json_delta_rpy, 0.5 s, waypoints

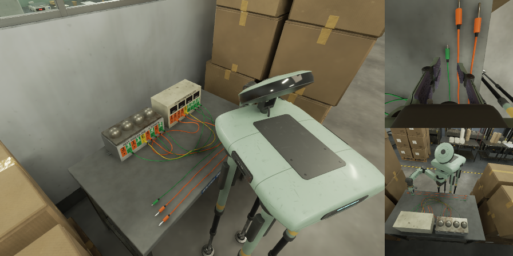R 575 -269 66, 4 -9 -99, -90 -45 0, 37. Base. Camera -331 499 952, 69 -28 -67, -36 -93 3

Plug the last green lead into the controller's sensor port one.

{"arm": {"position": {"x": 4.4, "y": -2.5, "z": -44.9}, "rotation": {"roll": 0.4, "pitch": -0.2, "yaw": 1.0}, "grip": 0.00}}
